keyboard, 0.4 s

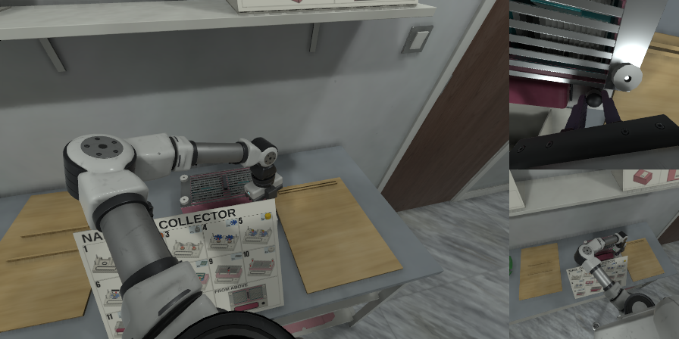R 33 609 449, 6 100 -8, 81 0 58, 26. Base. Camera 674, 0 70 72, 100 0 0

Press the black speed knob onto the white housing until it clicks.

> f2 s1 i3 j3 x8
